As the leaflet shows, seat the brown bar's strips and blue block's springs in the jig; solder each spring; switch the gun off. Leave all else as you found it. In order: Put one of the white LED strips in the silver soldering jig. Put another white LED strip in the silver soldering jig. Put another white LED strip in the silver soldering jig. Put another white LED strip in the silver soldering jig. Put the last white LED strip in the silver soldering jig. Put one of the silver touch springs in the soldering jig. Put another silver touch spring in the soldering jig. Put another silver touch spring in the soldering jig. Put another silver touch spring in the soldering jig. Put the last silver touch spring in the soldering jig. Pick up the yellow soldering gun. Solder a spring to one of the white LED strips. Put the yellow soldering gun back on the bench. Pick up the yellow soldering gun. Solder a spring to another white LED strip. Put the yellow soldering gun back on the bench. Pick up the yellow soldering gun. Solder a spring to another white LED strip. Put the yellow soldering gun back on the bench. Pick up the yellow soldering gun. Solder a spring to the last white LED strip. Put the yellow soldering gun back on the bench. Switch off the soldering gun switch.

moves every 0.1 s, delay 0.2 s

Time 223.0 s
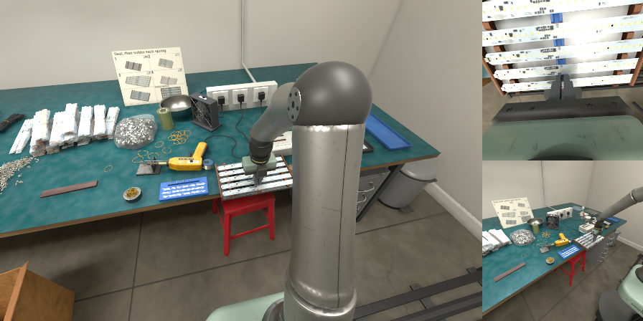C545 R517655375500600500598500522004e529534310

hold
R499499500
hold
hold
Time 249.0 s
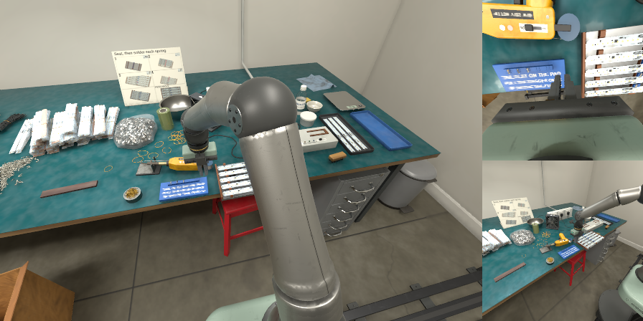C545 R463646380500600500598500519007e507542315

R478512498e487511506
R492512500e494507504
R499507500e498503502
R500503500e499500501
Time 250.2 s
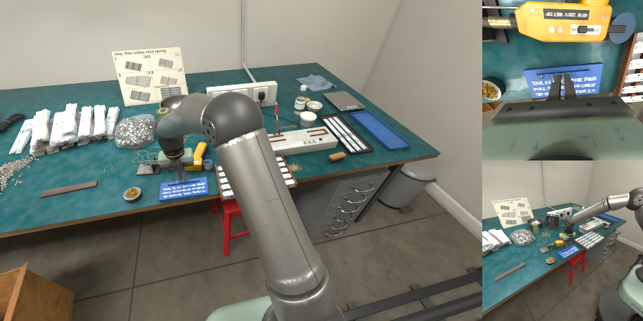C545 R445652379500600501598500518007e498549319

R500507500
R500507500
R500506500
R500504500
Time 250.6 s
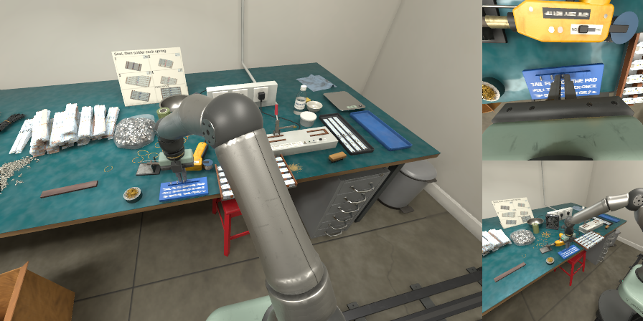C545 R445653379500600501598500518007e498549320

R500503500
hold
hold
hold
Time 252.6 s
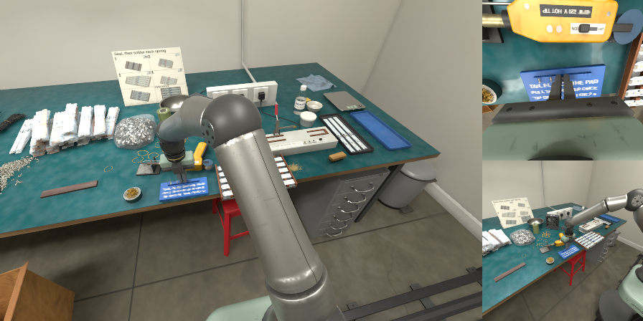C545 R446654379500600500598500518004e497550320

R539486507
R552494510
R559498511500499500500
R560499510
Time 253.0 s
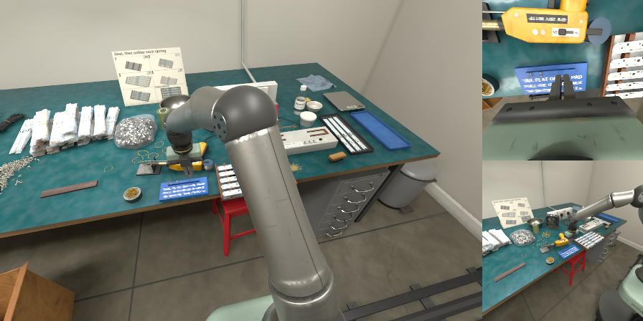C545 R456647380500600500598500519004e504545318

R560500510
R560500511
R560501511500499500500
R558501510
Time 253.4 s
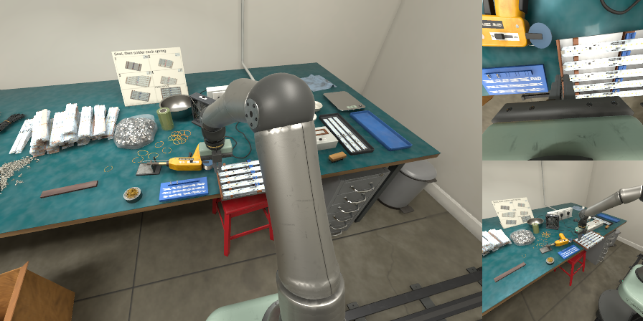C545 R482647385499600500598500520004e517540316

R549504508500499499500
R538507507
R522511504
R509512502
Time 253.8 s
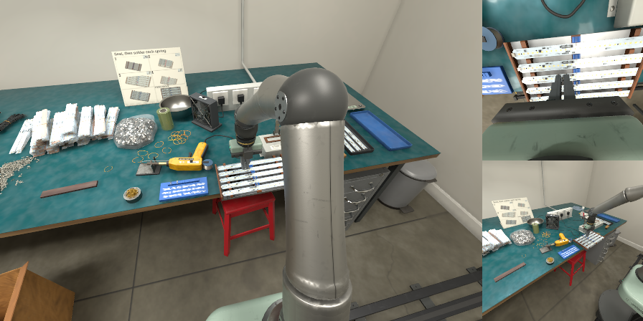C545 R507648389500600500598500521004e527539316

R501507501
R500502500
hold
hold
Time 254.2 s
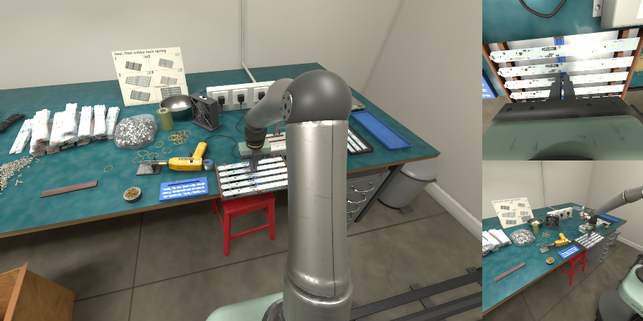C545 R513652391500600500598500522004e529540319

hold
hold
hold
hold
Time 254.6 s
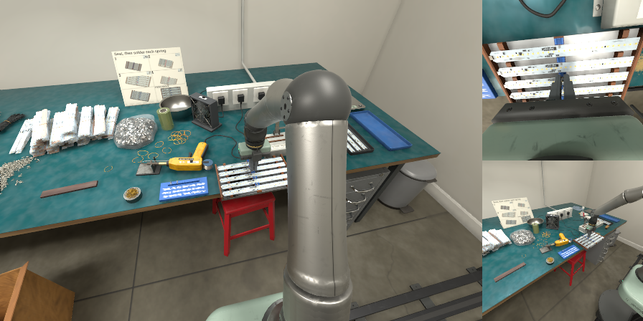C545 R513652391500600500598500522004e529540319

hold
hold
R500504500
R500508500
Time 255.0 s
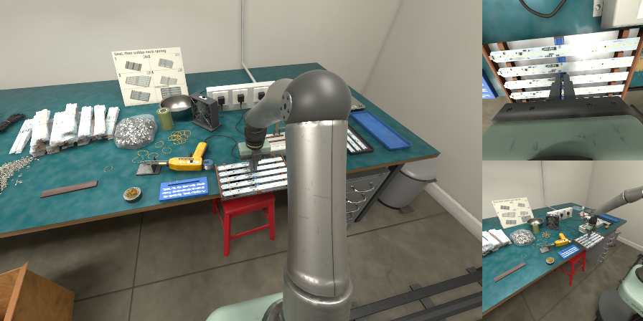C545 R513652391500600500598500522004e529540319

R500508500
R500505500
hold
hold
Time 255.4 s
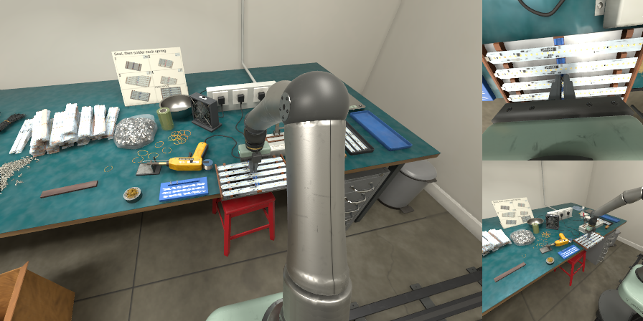C545 R513654391500600500598500522004e529541320

hold
hold
hold
hold
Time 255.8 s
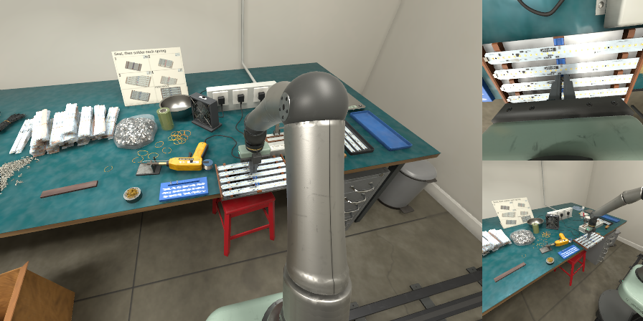C545 R513655391500600500598500522004e529541320

R500500500500500501504
hold
hold
hold
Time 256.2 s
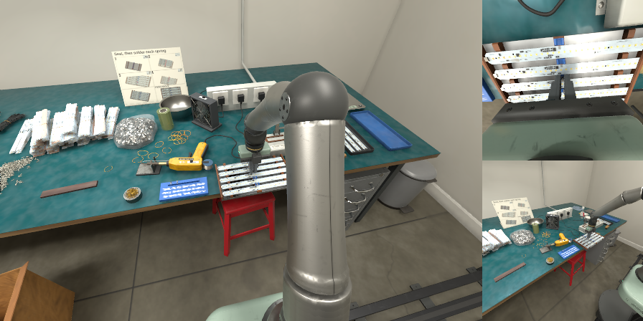C545 R513655391500600500598500522007e529541320

hold
hold
hold
hold
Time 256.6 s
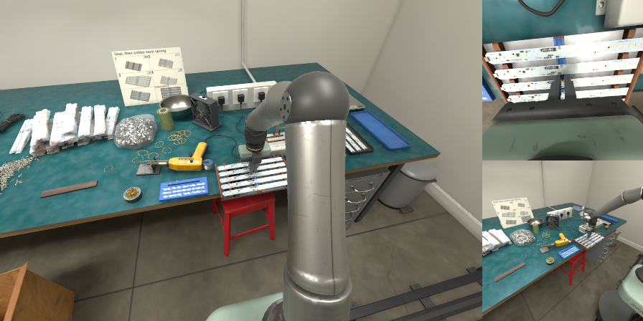C545 R513655391499600500598501522007e529541320

hold
hold
hold
R500495500
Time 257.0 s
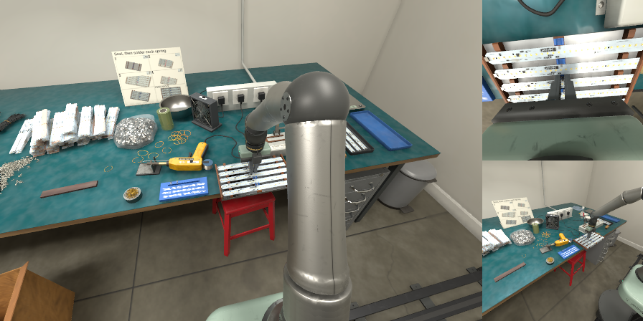C545 R513655391499600500598501522007e529541320

R498489500
R491483498
R480481496
R465485493
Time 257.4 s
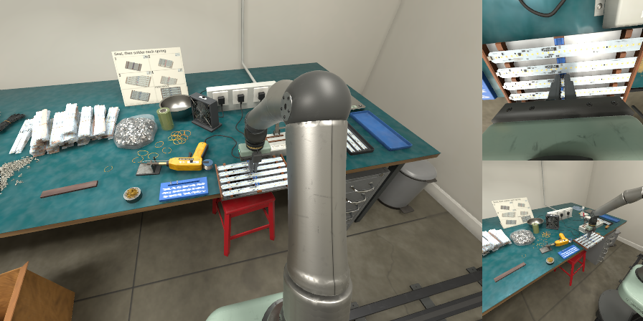C545 R513652391499600500598501522007e529540319

R452493492
R445498491499501499500
R444499490
R444500490500501500500
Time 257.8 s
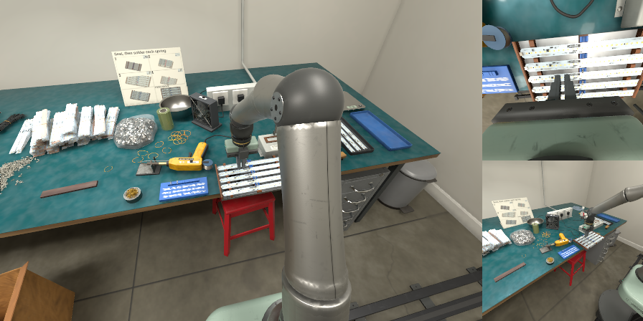C545 R498646388499600500598501522007e523538316

R444500490
R444500490
R444500490500501500500
R445501490
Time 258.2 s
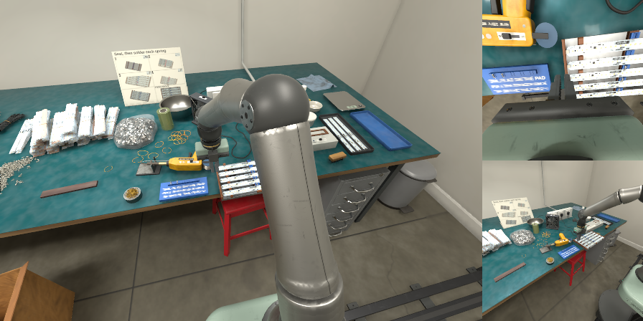C545 R473646384500600500598500520007e512541316

R448503490
R456506492
R468509494500501501500
R483511497
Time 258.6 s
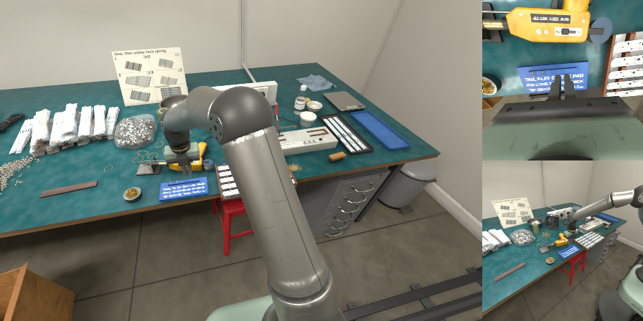C545 R449647379501600500598500519007e500546317

R494511499
R499507500
hold
hold
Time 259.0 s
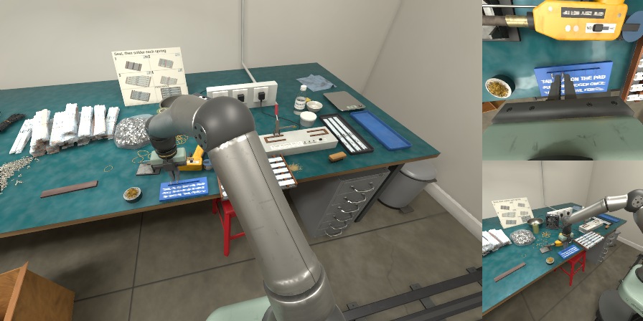C545 R440651378500600500598500518007e494550319

hold
hold
hold
hold
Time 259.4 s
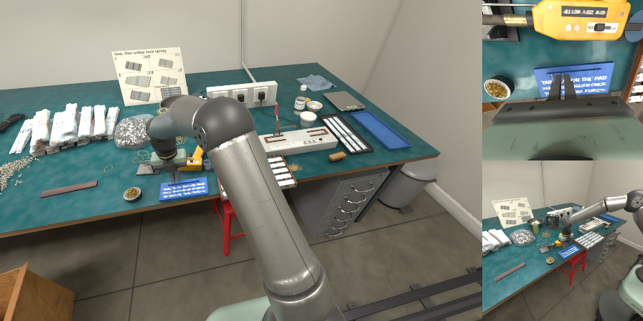C545 R439652377500600500598500518007e494550319

hold
R500503500
R500507500
R500508500
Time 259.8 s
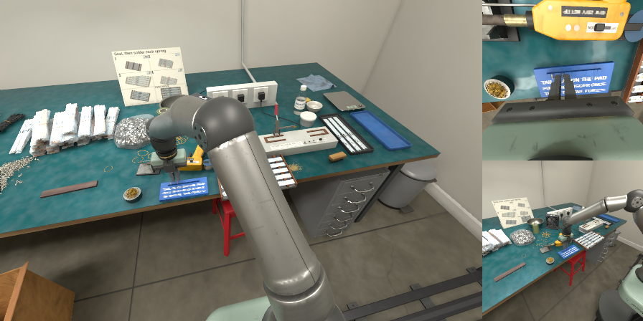C545 R439652377500600500598500518007e494550319

R500506500
R500504500501499500500
R500503500e502502503
R500502500500500500500
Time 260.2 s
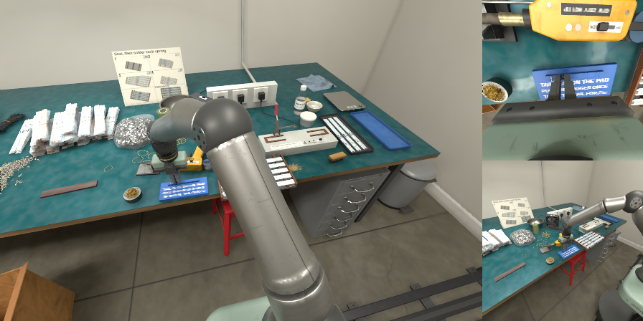C545 R439655377500600500598500518007e494552320

hold
hold
hold
hold
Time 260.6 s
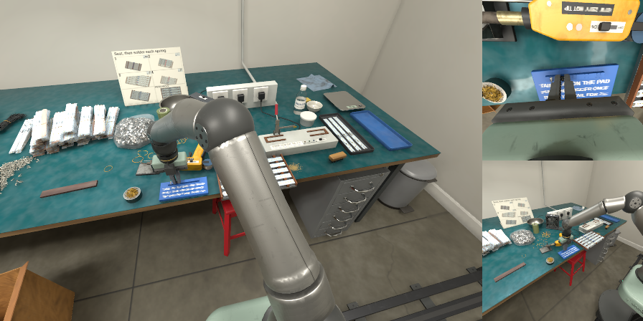C545 R439655377500600500598500519006e494552321

hold
hold
R500500500
R501499501
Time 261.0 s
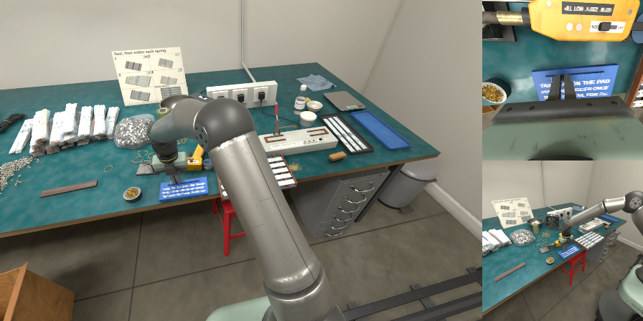C545 R439655377500600500598500519006e494552321

hold
R500501500
hold
hold
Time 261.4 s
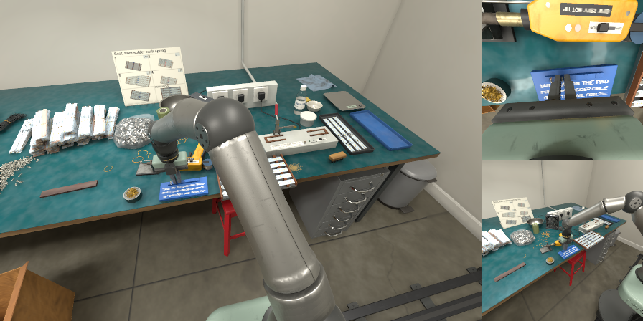C545 R440655378500600500598500519007e494552321

hold
hold
hold
hold
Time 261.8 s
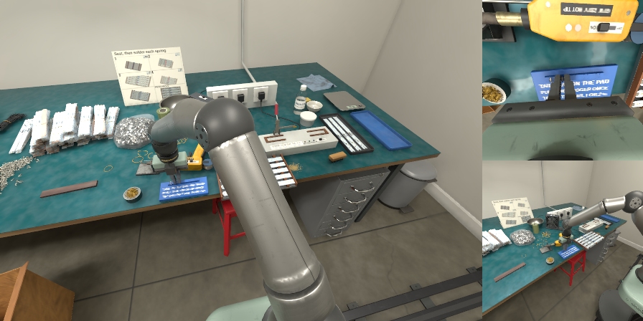C545 R440655378500600500598500519007e494552321

hold
hold
R499500500500500500503
R499499500500500500503
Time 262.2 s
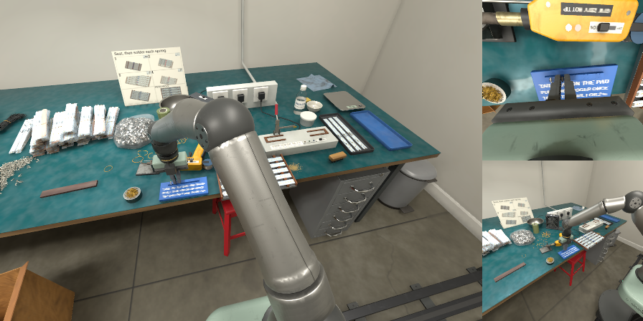C545 R440655378500600500598500519007e494552321

R500499500500500500497
hold
hold
hold
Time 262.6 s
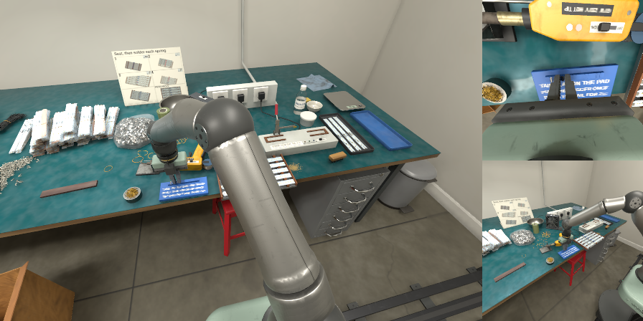C545 R440655378500600500598500519004e494552320

hold
R500496500
R502490500
R508484502
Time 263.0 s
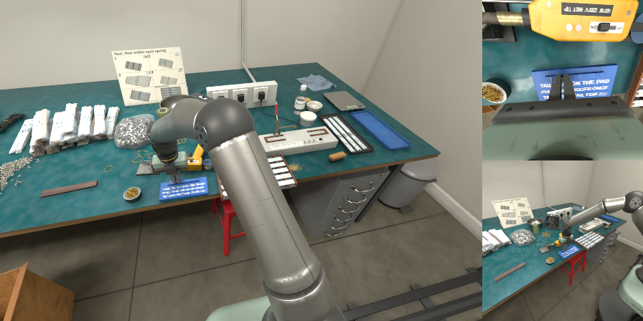C545 R440655378500600500598500519004e494552320

R518482505
R533486510
R546492514500499500500
R552497516
